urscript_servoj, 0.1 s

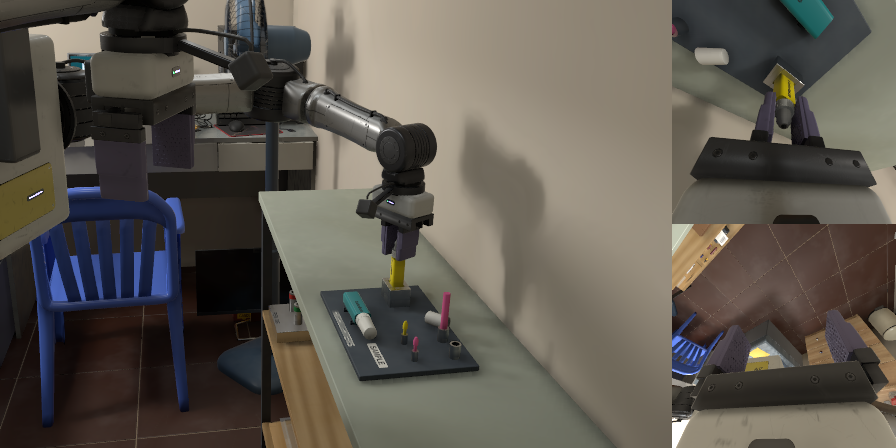R joints 132 52 -102 119 -57 97 -114, 388 -225 1196, 0 0 -100, 0 -100 0, 94. L joints 90 50 -98 90 90 -82 -90, 573 323 926, 0 0 -100, -78 63 0, 22. Torso joints 288. Base. Camera 653 -808 1377, -15 93 -34, 98 18 4
servoj([2.3047, 0.9004, -1.7743, 2.0687, -0.9960, 1.6915, -1.9852]) # right
rq_move(0) # right
servoj([1.5712, 0.8785, -1.7037, 1.5622, 1.5743, -1.4355, -1.5703]) # left
rq_move(195) # left
set_torso([0.288])
set_base([0.000, 0.000, 0.0000])

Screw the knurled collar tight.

servoj([2.3023, 0.9017, -1.7759, 2.0729, -0.9993, 1.6880, -1.9833]) # right
servoj([1.5605, 0.8758, -1.6961, 1.5595, 1.5651, -1.4404, -2.0715]) # left
rq_move(222) # left
set_torso([0.290])
set_base([0.000, 0.000, 0.0002])
